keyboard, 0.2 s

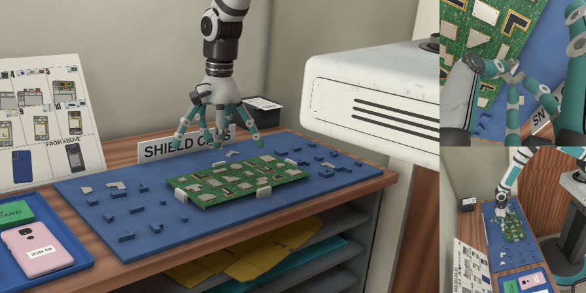R 9 374 1025, -1 100 0, -14 0 99, 28, tips 0 -22 146, 91 -29 145, 13 18 146, -13 18 146, -96 -31 142. Base. Camera 474, 2 36 93, 100 -5 0

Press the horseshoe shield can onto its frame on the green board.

> d40 w3 e20 x15 index -2 0 0
